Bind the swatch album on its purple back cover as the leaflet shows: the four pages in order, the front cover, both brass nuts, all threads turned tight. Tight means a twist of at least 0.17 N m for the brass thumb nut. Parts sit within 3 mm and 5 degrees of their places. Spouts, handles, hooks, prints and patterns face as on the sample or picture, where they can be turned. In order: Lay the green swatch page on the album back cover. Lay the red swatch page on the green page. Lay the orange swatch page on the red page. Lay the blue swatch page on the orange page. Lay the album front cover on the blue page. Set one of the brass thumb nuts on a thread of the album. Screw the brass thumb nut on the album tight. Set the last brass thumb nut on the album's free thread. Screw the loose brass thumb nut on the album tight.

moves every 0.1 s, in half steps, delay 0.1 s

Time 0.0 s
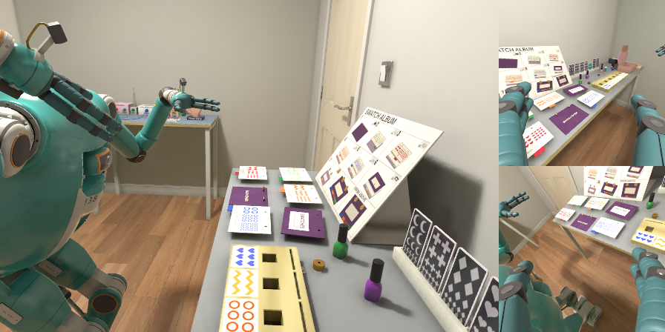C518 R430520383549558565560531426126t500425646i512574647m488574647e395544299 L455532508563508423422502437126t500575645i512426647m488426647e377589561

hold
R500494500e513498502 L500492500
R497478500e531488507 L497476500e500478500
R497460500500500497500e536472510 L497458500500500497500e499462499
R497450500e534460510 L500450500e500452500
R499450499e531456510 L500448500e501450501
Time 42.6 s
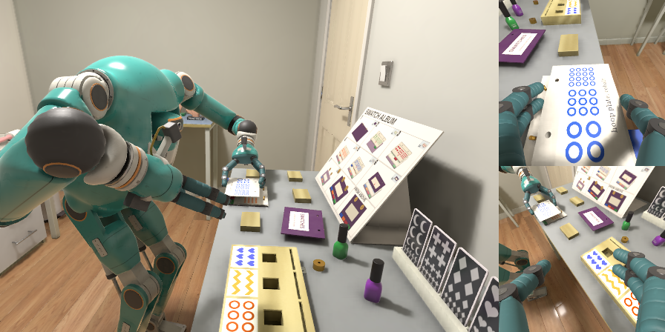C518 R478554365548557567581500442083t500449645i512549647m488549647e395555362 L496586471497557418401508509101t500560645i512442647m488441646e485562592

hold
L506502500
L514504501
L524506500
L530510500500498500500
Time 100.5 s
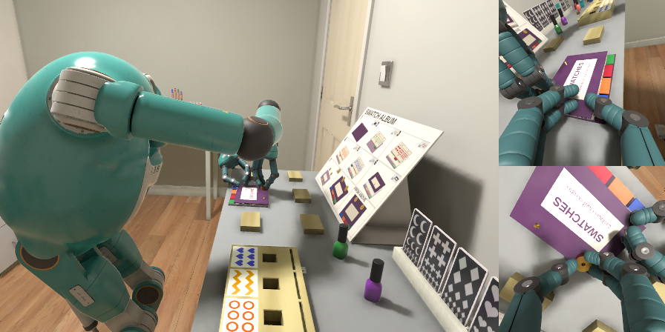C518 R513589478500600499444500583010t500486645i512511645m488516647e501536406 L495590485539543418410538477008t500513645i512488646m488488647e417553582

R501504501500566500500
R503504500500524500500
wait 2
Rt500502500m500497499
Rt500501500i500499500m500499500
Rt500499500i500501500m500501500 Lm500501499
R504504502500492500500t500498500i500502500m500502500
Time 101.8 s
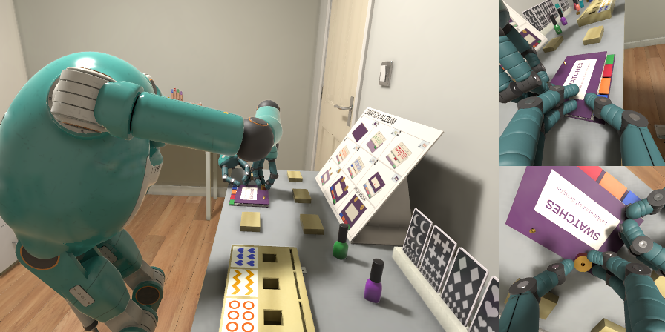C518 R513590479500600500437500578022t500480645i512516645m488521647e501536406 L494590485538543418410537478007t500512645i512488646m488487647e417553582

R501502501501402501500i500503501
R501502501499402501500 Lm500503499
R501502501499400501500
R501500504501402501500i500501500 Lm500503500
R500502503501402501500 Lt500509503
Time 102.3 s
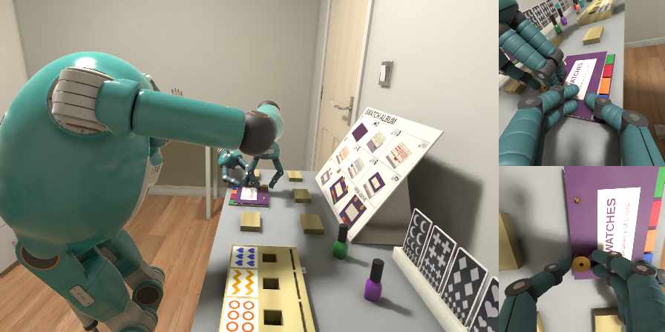C518 R513590479500600500400500495027t500477645i512521647m488522647e502532406 L494590485538543418410537478007t500512645i512488646m488487646e417553582

R500502503500402500500
R501502501499400501500
R500500500500402503500
R499500501500402503500
R499502501501402501500 Lm500503499
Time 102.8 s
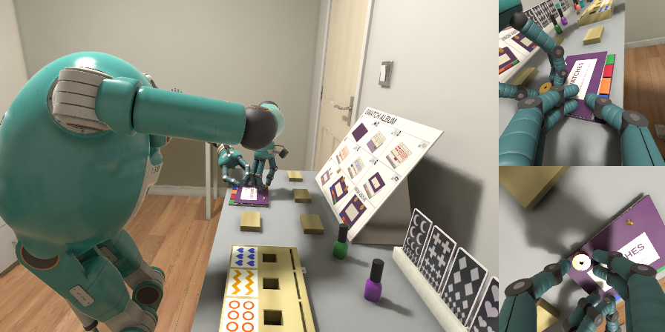C518 R513590479500600500444500417028t500477645i512522646m488522647e502529406 L495590485538543418410537477007t500513645i512488646m488488647e417553582

R499502501501402501500t500503500i500496500m500496500
R500502500500402500500t500504500i500495500m500495500
R500500500500408500500m500495500
R500500500499442501500t500504500i500495500m500495500
R501502501t500504501i500500499
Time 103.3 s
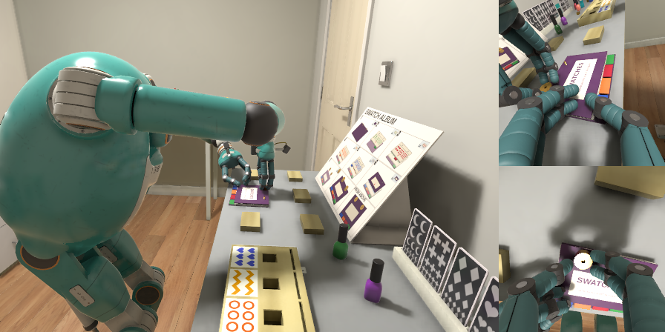C518 R512590479500600500531500405021t500480645i512519647m488518647e502527406 L495590485538543418410537477007t500513645i512488646m488488647e417553582

Rt500499501i500499500m500499500
R501502501501500501500t500503499i500495499m500497499
Rt500507496i500491497m500494497
Rt500511495i500488496m500491496
Rt500508497i500492497m500494498 Lm500504499
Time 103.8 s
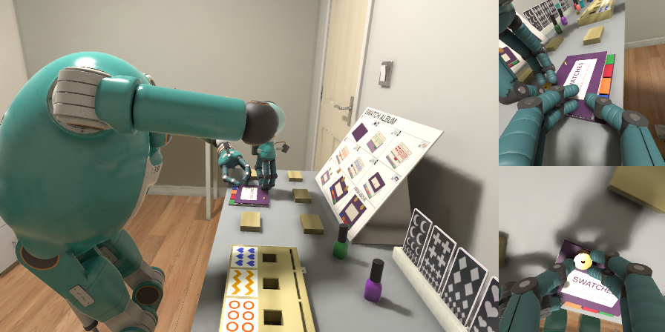C518 R512590479500600500540500408015t500483645i512518647m488514646e502527406 L495590485538543418410537477007t500513645i512488646m488488647e417553582

Rt500502500i500498500m500499500 Lm500504499
Rt500498501i500501501m500502501 Lm500504500
R500500503499500499500t500497500i500503500m500503500
R501502501499492499500t500496500i500504500m500504500
R500502500500454500500t500495500i500504499m500505500 Lt500508503
R501502499501414501500i500503500
R501502499500394503500i500501500m500504500 Lm500503499
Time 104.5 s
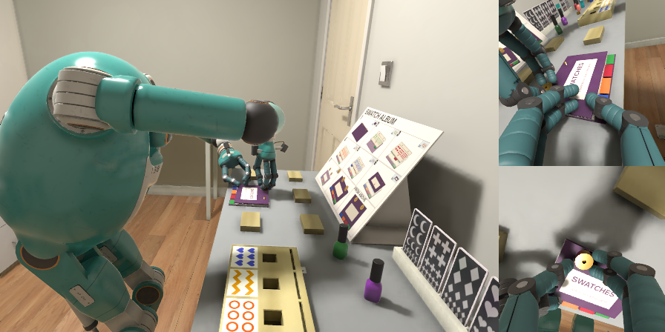C518 R512590480501600500553500415023t500480645i512522647m488518646e502527406 L495590485539543418410538477007t500513645i512488646m488488647e417553582

R501502499499390501500i500499500
R501502499499390501500
R501502499500390503500t500503501i500495500m500496501
R503502500500390503500t500504501i500494500 Lm500503499
R503502500500398503500t500505500m500495500
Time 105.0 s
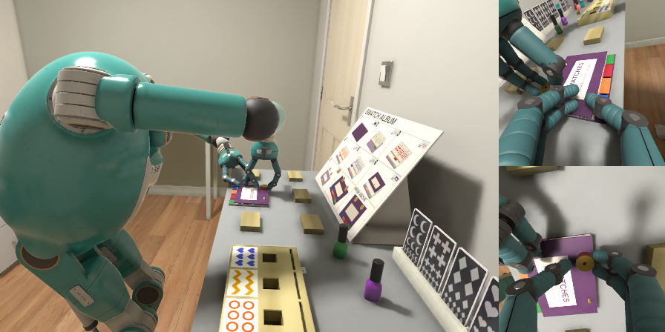C518 R512591479500600500600500500026t500478645i512522647m488521646e503525406 L495590485538543418410538477007t500513645i512488646m488488647e417553582

R503500500500436500500m500498500
Rt500504498i500497498m500496498 Lt500507502
R500502500t500509496i500493497m500492497
Rt500511496i500492497m500491497 Lm500502498
Rt500509496
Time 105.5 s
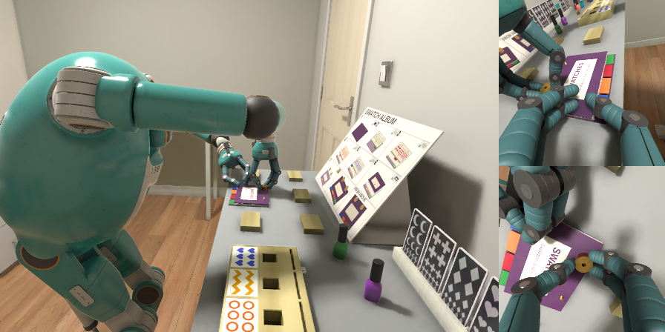C518 R512591479501600500588499547016t500484645i512516646m488517646e503524406 L495590485538543418410537477007t500513645i512488646m488488647e417553582

Rt500509497i500492498m500491497
R501500501500524500500m500490497 Lm500503499
R501500501500568500500 Lt500508503
R500500503500600500500m500491497 Lm500504499
R500500503500610500500
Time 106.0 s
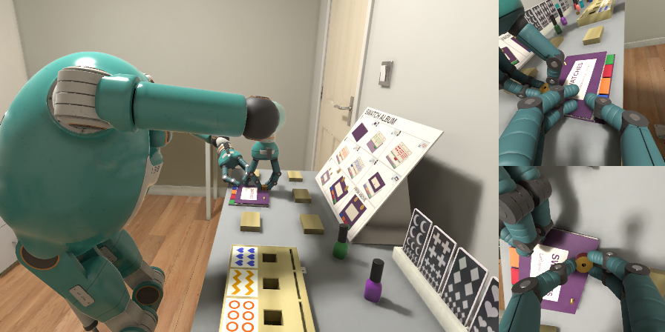C518 R512591479501600500599499516014t500484645i512515646m488516646e503524406 L494590485538543418410537478007t500512645i512488646m488487646e417553582

R501500504501610499500
R501500504500612497500t500510496m500490496
R501500501500610497500e499514501
R501500501501612499500
R501500501500610500500 Lm500505499
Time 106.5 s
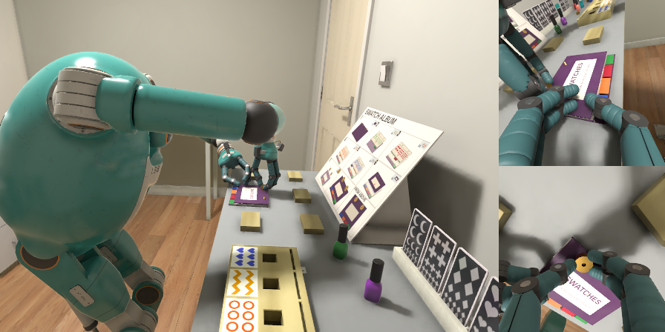C518 R513591480501600500563500422014t500485645i512515646m488516646e502527406 L494590485538543418410537478007t500512645i512488646m488487646e417553582

R501500501500610500500t500511495i500492497 Lm500505500
R501500501500610497500t500513494i500490496m500488495
R501500501500612497500t500514494i500489496m500487495 Lt500508503
R501498501500612500500
R503498500500612500500
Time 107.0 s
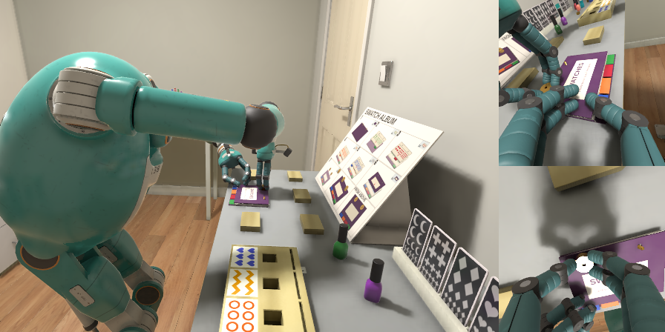C518 R513591480501600500465500406014t500485644i512515646m488516646e502529407 L495590485538543418410537477007t500513645i512488646m488488647e417553582

R500500500501612499500
R500498500500612497500 Lm500503499
R500498500500594500500
R500498500500566500500
R500498503501546499500
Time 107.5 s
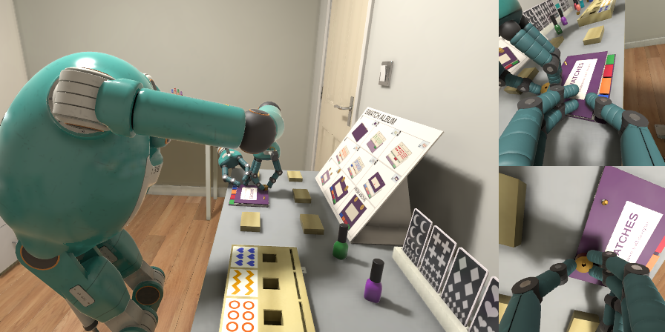C518 R514591479500600500403500474014t500484645i512515646m488516646e502532406 L495590485538543418410537477007t500513645i512488646m488488647e417553582

R500500503501540499500
R500498503500538500500 Lm500503498
R500498503500536500500
R501500501500496500500
Lt500507503
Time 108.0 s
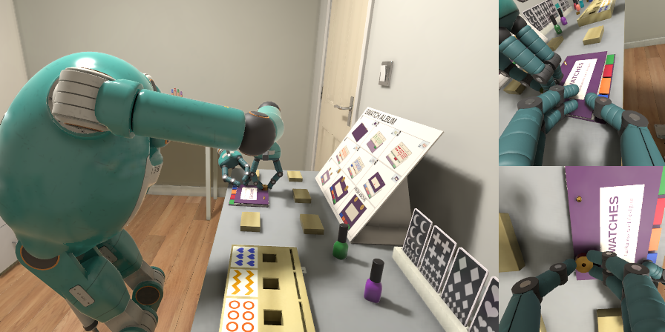C518 R514591479500600500400500506014t500484645i512514646m488516646e501533406 L494590485538543418410537478007t500512645i512488646m488488647e417553582

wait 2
Lt500508503
hold
R501500501500512500500
R501500501500526500500
R501500501500534500500
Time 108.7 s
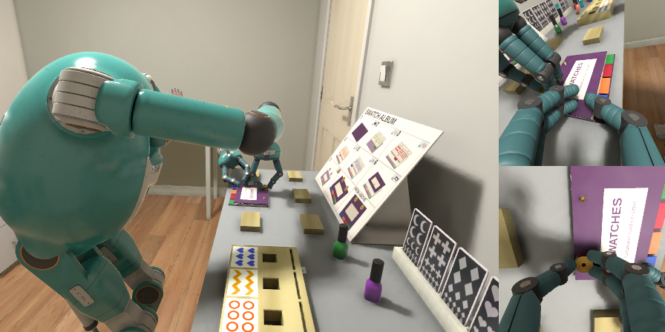C518 R514591479500600500400500503014t500484645i512514646m488516646e501533406 L494590485538543418410537478007t500512645i512488646m488487647e417553582

R501500501500534500500
R501500501500522500500 Lt500509503m500505499
Rt500516493m500484494
hold
hold
R503500506501512499500 Lm500505498
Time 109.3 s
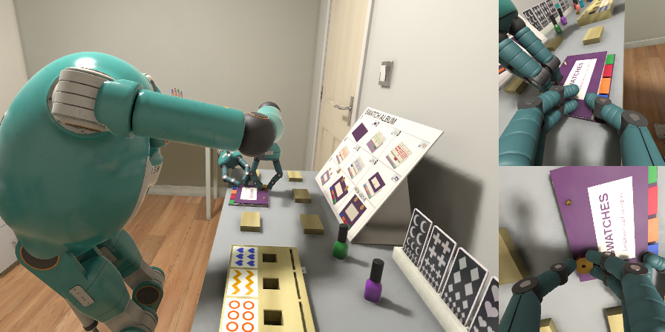C518 R514591478500600499402500522013t500485645i512513646m488517646e501533406 L494590485538543418410537478007t500512645i512488646m488488647e417553582

R503500506501520499500
R503500506501524499500
R504500507500524500500
Lt500509502
R504500507503506500500i500493498m500483494
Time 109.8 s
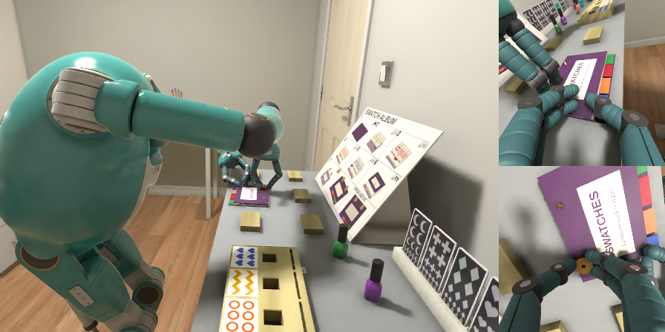C518 R513591478500600499407501536013t500485645i512512646m488517647e501534406 L494590485538543418410537478007t500512645i512488646m488488647e417553582

hold
Lt500508503
R501502501500500500500
hold
hold
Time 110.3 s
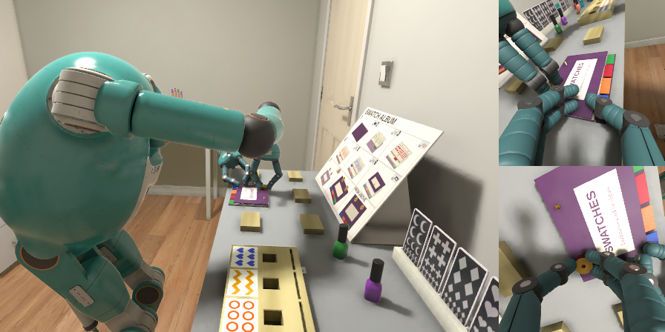C518 R513591478500600500407500537013t500485645i512512646m488517647e501534405 L495590485538543418410537477008t500513645i512488646m488488646e417553582

hold
R501500501500500500500
hold
Lm500504499
Lt500507503
R501500501500500500500
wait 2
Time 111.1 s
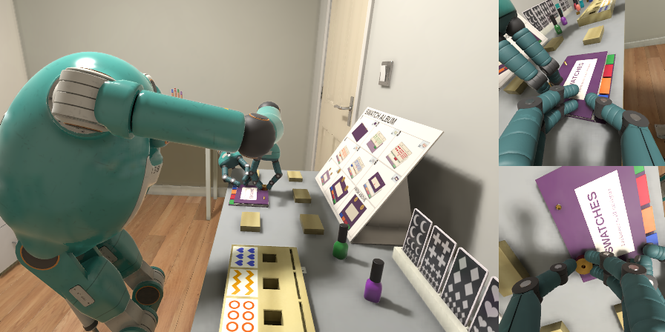C518 R513591478500600500407500536013t500485645i512512646m488517647e501534405 L495590485538543418410537478007t500513645i512488646m488488647e417553582

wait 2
Rt500509497i500497499m500490497
Rt500501500i500499500m500499500
Rt500499500i500501500m500501500
Rt500498500i500503500m500503500
Rt500497500i500504500m500503500
Rt500495500i500509500m500505500 Lt500507504
Rt500495500i500509500m500502500
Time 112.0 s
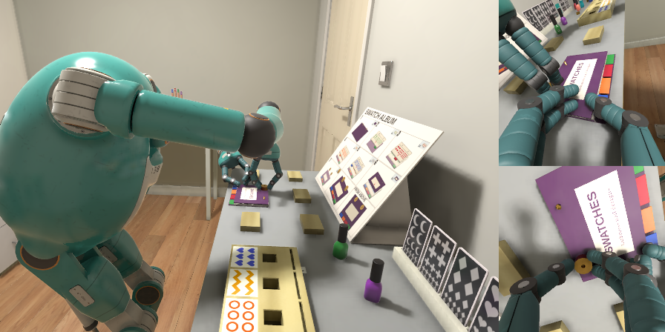C518 R513591478500600500407500536020t500481645i512515646m488521647e501534405 L494590485538543418410537478007t500513645i512488646m488488647e417553582

R501502499i500506500
Lt500508503
hold
Lm500505498
Lt500509502
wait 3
R504488504t500496500i500503500m500503499
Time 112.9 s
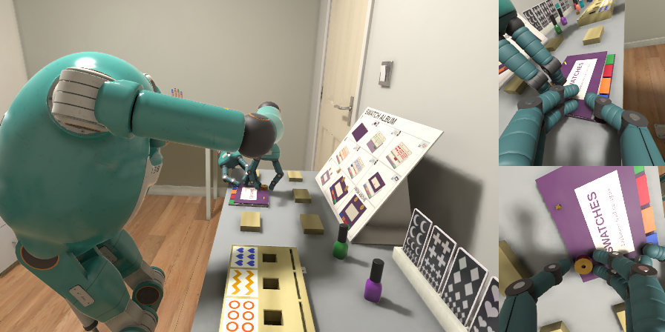C518 R513591478500600500407500537029t500477645i512523646m488523647e501534405 L494590485538543418410537478007t500512645i512488646m488488646e417553582

R504470507500498500500
R503442506500494500500i500503500
R501420499500490500500m500502500
R506418480500490500500
R510434455500488500500e512452457
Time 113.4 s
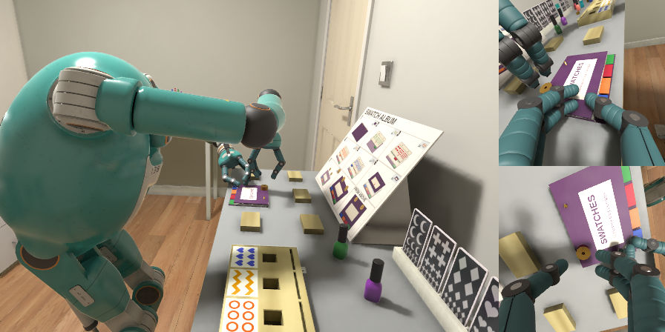C518 R514581479500600500406500534035t500473645i512525647m488525646e502527406 L495590485538543418410537478007t500513645i512488646m488488646e417553582

R517460424500486500500e512460424
R522484400501486501500e507480401
R524500388500486503500
R526502386499484501500
R526502386499484501500
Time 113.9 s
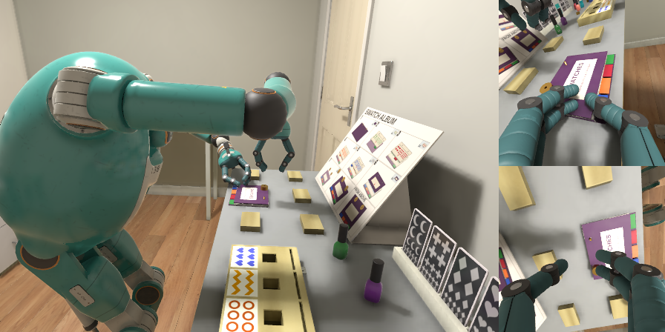C518 R518569457501600501402500521036t500473645i512526647m488526646e504520385 L495590485538543418410537477007t500513645i512488646m488488646e417553582

R524502385499484501500
R526502384500482500500
R526502386501482501500
R524500388500482503500 Lm500504499
R526500386499482501500
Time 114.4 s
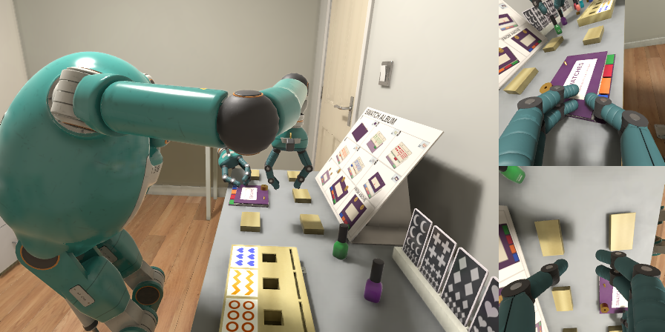C518 R525569426501600501400501505036t500473645i512526647m488526646e497519357 L494590485538543418410537478007t500513645i512488646m488488646e417553582

R526502386500480500500
R524502388500480500500
R526502386500482500500
R526500386500482500500
R526500386500482500500
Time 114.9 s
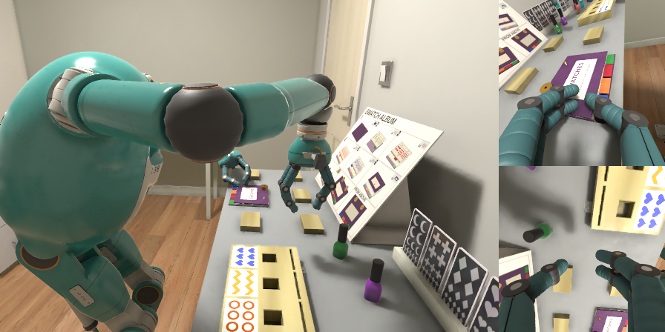C518 R531569394501600501401501487036t500473645i512526647m488526646e483516337 L495590485538543418410537477007t500513645i512488646m488488646e417553582

R526502386500482500500
R524502388499482501500e464480470
R524502388500482500500e470482476
R526500386500482500500e473496479
R524502385500484500500
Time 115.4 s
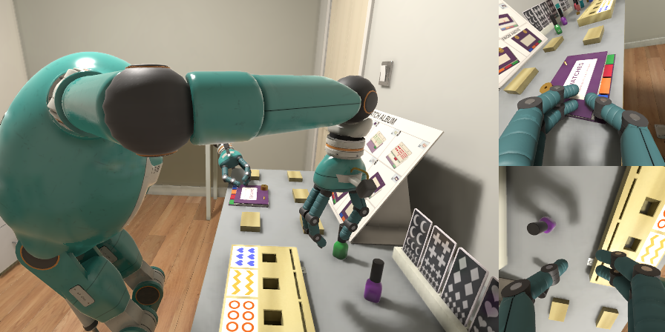C518 R537569362500600500405500470036t500473645i512526647m488526646e472511327 L494590485538543418410537477007t500513645i512488646m488488646e417553582

R524502388500484500500
R526502389500484500500
R522514400500486500500
R519530417499488499500
R513554450499488499500
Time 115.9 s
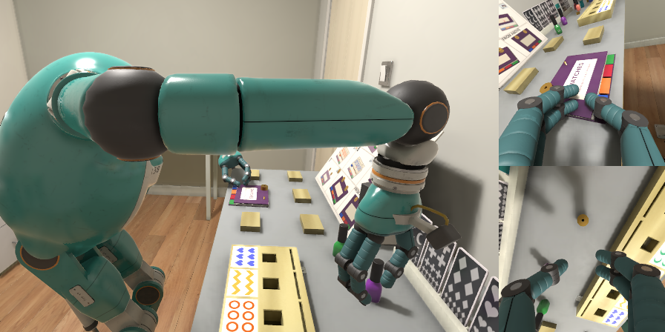C518 R544571331500600501410500457036t500473645i512526647m488526646e470512325 L495590485538543418410537477007t500513645i512488646m488488646e417553582

R508570476500490500500
R505562493500490500500
R501540499499492499500
R501520501
Lt500507502
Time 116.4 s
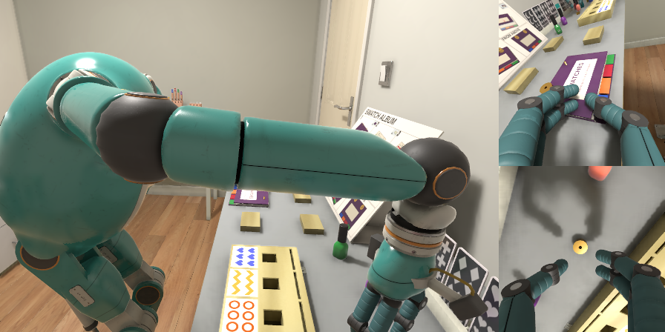C518 R545585324500600501414500448036t500473645i512526647m488526646e471519325 L495590485538543418410537477007t500513645i512488646m488488646e417553582

hold
hold
R501504499t500501500i500499500 Lm500503500
R506510497t500504499i500497499m500497499 Lt500507503
R510518493t500503500i500497500m500497500
R514524492499500501500t500501500i500499500m500499500
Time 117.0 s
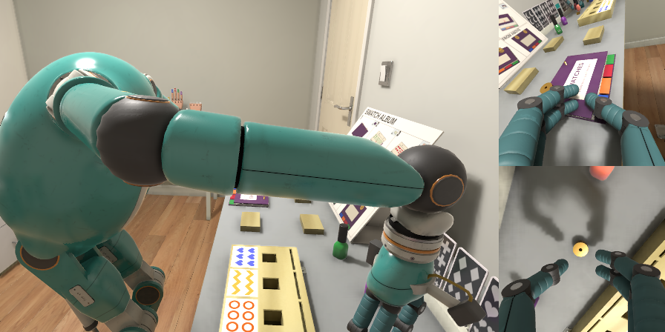C518 R546586324500600500415501448034t500474645i512525646m488525646e472519326 L495590485538543418410538477007t500513645i512488646m488488647e417553582

R512528495t500504499i500497499m500497499
R506528497t500501500i500499500m500500501
R503524497t500503500i500498500m500498500
R501514499t500499501i500501501m500501501
R500508500t500503500i500498500m500497500
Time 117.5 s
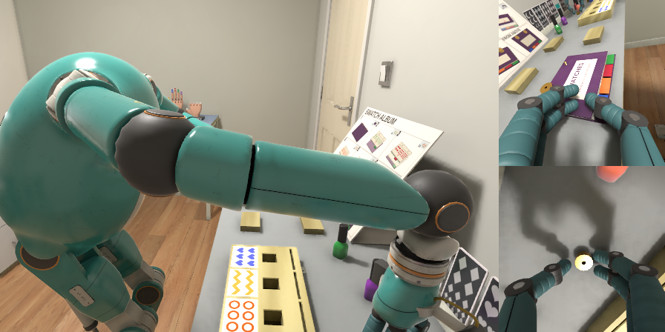C518 R548593322500600500415500448028t500477645i512522646m488523646e474523328 L495590485538543418410537477007t500513645i512488646m488488647e417553582

R501504501t500501500i500499500m500499500 Lm500502499
Rt500499500
Rt500503500i500497500m500496500 Lt500507502
Rt500504500i500496500
Ri500496500m500495500
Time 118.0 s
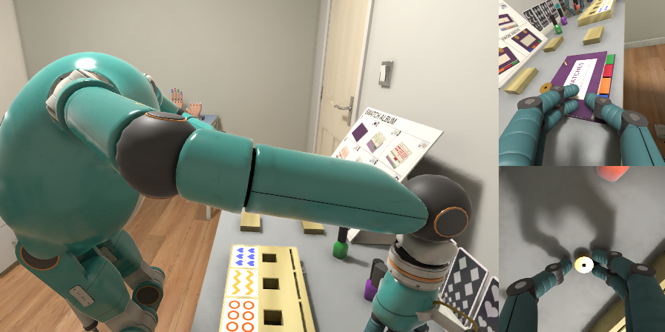C518 R548594322500600500415500448025t500479645i512521646m488521646e474524328 L494590485538543418410537477007t500512645i512488646m488488647e417553582

Rt500503500i500496500m500496500
Rt500501500i500499500m500499500
Rt500504499i500498499m500497499
Rt500503499i500499499m500498499
Rt500504499i500498500m500497499
Rt500504499i500498500m500496499
Rt500505498i500497499
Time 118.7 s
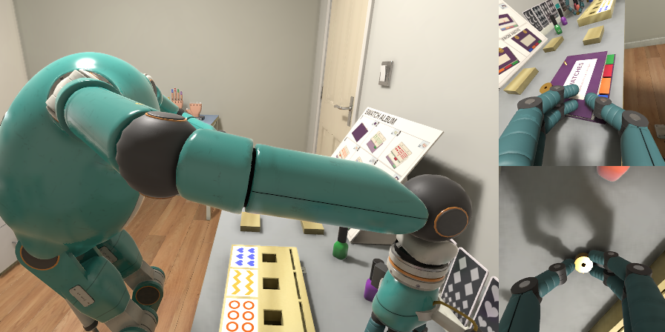C518 R548594322500600500415500448017t500483645i512517646m488517646e474524328 L494590485538543418410537477007t500512645i512488646m488488646e417553582

Ri500496499m500495499
R501498499500498500500t500506498
R501488499500484500500m500494498
R501472501500468500500
R500454511500458500500
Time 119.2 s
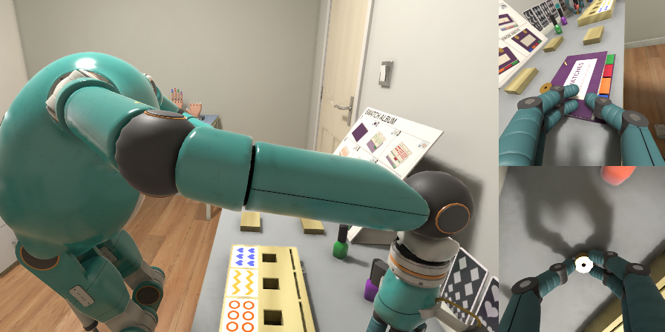C518 R548592322500600500419500441015t500484645i512516646m488517647e474523328 L495590485538543418410537477007t500512645i512488646m488488646e417553582

R495442524500450500500 Lt500507503
R486452556501442501500
R480474584501436501500i500495498
R476492601500430500500t500507498m500494498 Lt500508503
R474498608500426500500i500494498m500493498
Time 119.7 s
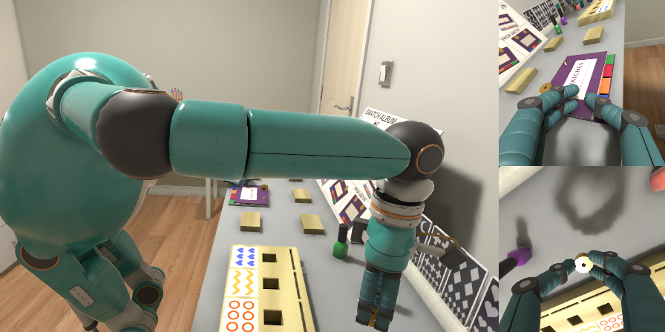C518 R544581337500600499461499408015t500484645i512516646m488516646e471517326 L494590485538543418410537477007t500512645i512488646m488488647e417553582

R474500611501422501500
R474500614503418500500t500508497e517500512
R474500614503414500500e521502516
R474500611501414501500
R474502611501412501500
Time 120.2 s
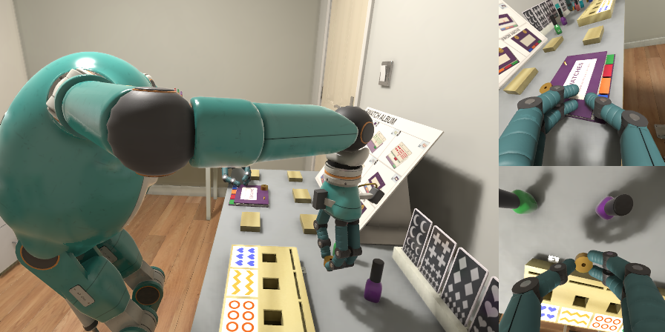C518 R536581368500600500537500407015t500484645i512515646m488516647e473517327 L494590485538543418410537478007t500512645i512488646m488488647e417553582

R473502612501410501500t500506498i500496499m500494498
R473500612501410501500i500497499m500495498
R474500611501410501500t500505498
R474500614501410501500t500506498
R474500611501412501500i500496499
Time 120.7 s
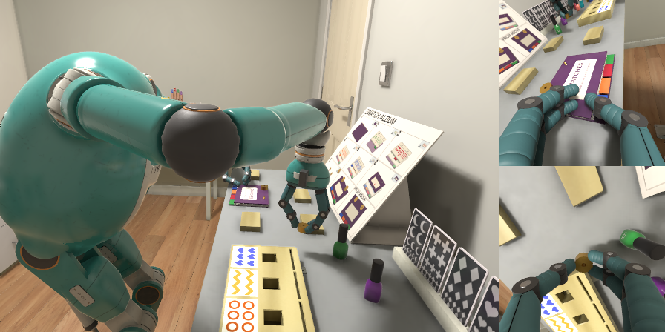C518 R529581399500600500594500467015t500484645i512516646m488516646e484522337 L494590485538543418410537478007t500512645i512488646m488488647e417553582

R474500614501412501500
R474500614500414500500
R474500611500420500500 Lt500509503
R474500611501426501500e539502586 Lm500503500
R474500614501430501500
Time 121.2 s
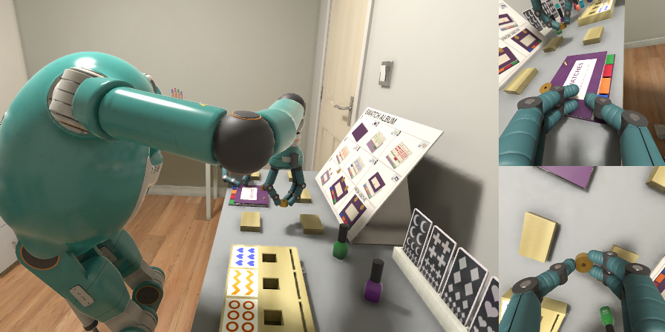C518 R521581430500600500589500545015t500484645i512516646m488516646e496527357 L494590485538543418410537478007t500512645i512488646m488488647e417553582

R473500612503434500500
R476500601501440499500
R481504586500446500500
R488512552501454501500
R495520521501464501500
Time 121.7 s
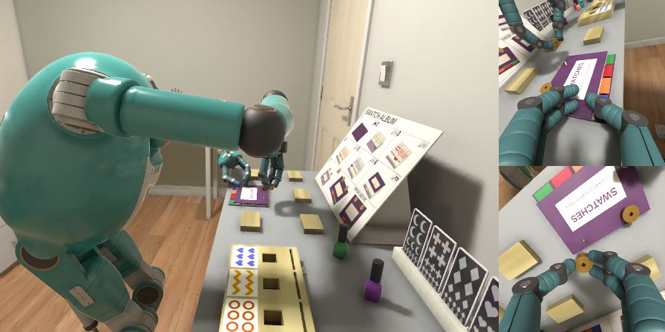C518 R515581457500600500550500587015t500484645i512516646m488516646e503527382 L495590485538543418410537477007t500513645i512488646m488488647e417553582

R501516504500480500500 Lm500502499
R501506501500492500500 Lt500508502
hold
R501500499
hold
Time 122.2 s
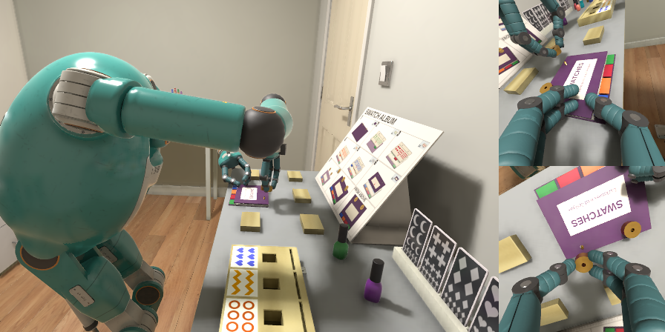C518 R514583458500600500537500593015t500484645i512516646m488516646e504528385 L495590485538543418410537477007t500513645i512488646m488488646e417553582

hold
R499504501 Lt500508503
R496506501 Lm500502500
R491512502
R490514504
